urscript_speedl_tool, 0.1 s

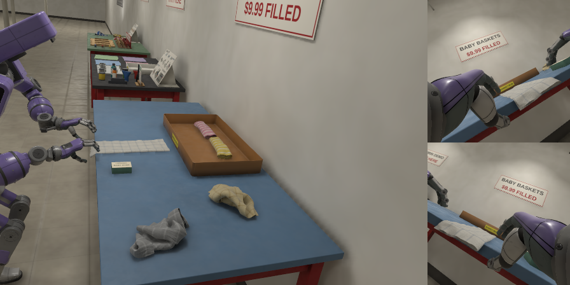R -473 675 1376, 57 63 54, 54 -77 33, 61, tips 15 9 125, 21 84 126, 4 85 125, -12 85 122. L -550 677 1582, 78 62 -7, -63 77 -8, 60, tips 15 -9 124, 21 -84 125, 4 -84 125, -12 -84 122. Base. Camera 694, 5 37 93, 99 -12 0

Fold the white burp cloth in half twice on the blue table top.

speedl(in_tool([0.005, -0.013, -0.001, 0.00, 0.00, 0.00]), a=5) # right
rq_move(94) # right
set_thumb([0.000, 0.000, 0.000]) # right
set_index([0.000, 0.000, 0.000]) # right
set_middle([0.000, 0.000, 0.000]) # right
set_ring([0.000, 0.000, 0.000]) # right
speedl(in_tool([-0.003, 0.010, -0.003, 0.00, 0.00, 0.00]), a=5) # left
rq_move(97) # left
set_thumb([0.000, 0.000, 0.000]) # left
set_index([0.000, 0.000, 0.000]) # left
set_middle([0.000, 0.000, 0.000]) # left
set_ring([0.000, 0.000, 0.000]) # left
set_base([0.000, 0.000, 0.00])
